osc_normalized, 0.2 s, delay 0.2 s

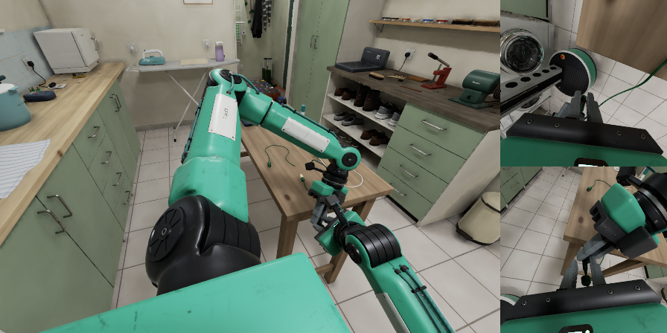R 395 399 63, 10 76 -64, 88 23 41, 24. L 402 428 43, -38 -26 -89, 91 7 -41, 12. Camera 81 87 566, 24 76 -60, 95 -30 0

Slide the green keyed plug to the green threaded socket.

[0.007, 0.002, -0.010, 0.000, 0.000, 0.000, 0.56, 0.000, 0.000, 0.000, 0.000, 0.000, 0.000, 1.00]
